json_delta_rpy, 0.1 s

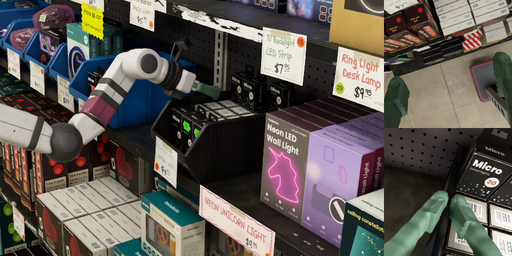R 705 -321 143, 89 -7 -44, -7 -100 3, 3. L 286 285 259, 43 -4 -90, -8 -100 1, 100. Camera -185 -1490 612, 54 76 -36, 82 -57 2

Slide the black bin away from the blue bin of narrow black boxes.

{"right": {"position": {"x": 0.4, "y": -2.7, "z": 0.1}, "rotation": {"roll": 1.3, "pitch": 0.2, "yaw": 0.7}, "grip": 0.00}, "left": {"position": {"x": -0.1, "y": 0.1, "z": 0.0}}}
